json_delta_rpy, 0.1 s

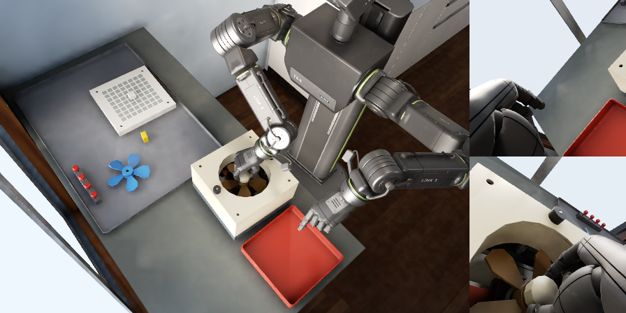R 480 62 120, -1 -1 -100, 87 -48 0, 15, tips 13 21 104, 13 60 105, 5 37 57, -8 34 52, -17 33 47. L 502 322 289, 0 0 -100, -97 26 0, 61, tips 13 11 103, 13 -89 104, 5 -36 63, -8 -33 56, -18 -33 50. Base. Camera 920 417 1138, -39 -36 -85, -73 68 5

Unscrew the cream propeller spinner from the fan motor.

{"right": {"position": {"x": -0.1, "y": -0.5, "z": 0.1}, "rotation": {"roll": 0.2, "pitch": 0.0, "yaw": 11.8}, "grip": 0.01, "ring": {"ring_x": 0.1, "ring_y": -0.1, "ring_z": -1.2}, "little": {"little_x": -0.1, "little_y": 0.0, "little_z": -1.1}}, "left": {"position": {"x": 0.0, "y": -0.5, "z": 0.2}}}
